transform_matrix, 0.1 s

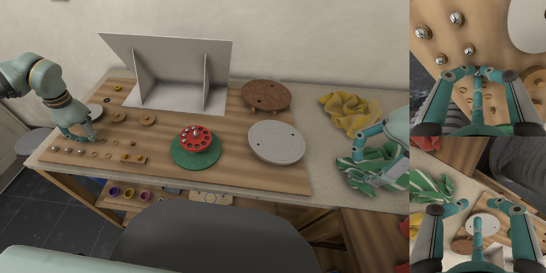R 325 -292 1047, 0 0 -100, 0 100 0, 40, tips 0 -28 146, 24 14 147, -24 14 147. L 432 457 889, 0 0 -100, 98 20 0, 11, tips 0 13 146, 11 -6 147, -12 -7 146. Base. Head 8 50. Camera 101 11 1359, 63 9 -77, 14 -99 0
right matrix: -1.000 0.003 -0.003 0.325 0.003 1.000 0.001 -0.292 0.003 0.001 -1.000 1.047; gripper: 0.040; thumb: 0.000 -0.028 0.146; index: 0.024 0.014 0.147; middle: -0.024 0.014 0.147
left matrix: -0.205 0.979 0.002 0.432 0.979 0.205 -0.002 0.457 -0.002 0.001 -1.000 0.889; gripper: 0.011; thumb: 0.000 0.013 0.146; index: 0.011 -0.006 0.147; middle: -0.012 -0.007 0.146
base: 0.000 0.000 0.000
head: 0.140 0.874

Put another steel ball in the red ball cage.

right matrix: -1.000 0.003 -0.003 0.325 0.003 1.000 0.001 -0.293 0.003 0.001 -1.000 1.047
left matrix: -0.204 0.979 0.002 0.431 0.979 0.205 -0.002 0.455 -0.002 0.002 -1.000 0.911; gripper: 0.000; thumb: 0.000 0.005 0.142; index: 0.001 0.000 0.140; middle: -0.002 -0.002 0.141
